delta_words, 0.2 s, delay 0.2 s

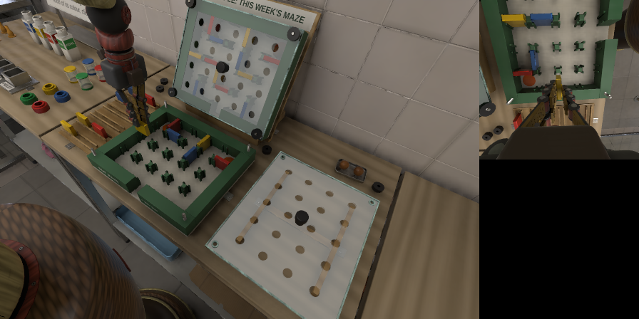R -270 480 558, -2 100 -4, -57 -5 -82, 12. Base. Camera 1453, 4 76 65, 100 -5 0

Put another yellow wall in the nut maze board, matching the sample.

R left 1 down 14 near 1 tipaway 0 close 3
